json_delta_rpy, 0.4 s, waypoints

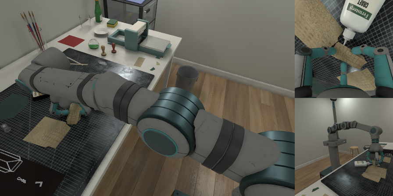R 807 -201 766, 8 -15 -99, -45 88 -17, 54, tips 0 -36 167, 32 18 167, -32 18 167. Camera 370 151 1373, 21 -67 -72, -92 -38 8

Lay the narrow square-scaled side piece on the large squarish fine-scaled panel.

{"arm": {"position": {"x": 1.6, "y": 3.3, "z": 23.2}, "rotation": {"roll": -0.1, "pitch": -0.1, "yaw": 0.0}, "grip": 0.28, "thumb": {"thumb_x": 0.0, "thumb_y": 0.3, "thumb_z": -0.9}, "index": {"index_x": -1.5, "index_y": 0.0, "index_z": -2.0}, "middle": {"middle_x": 1.5, "middle_y": -0.5, "middle_z": -2.0}}}
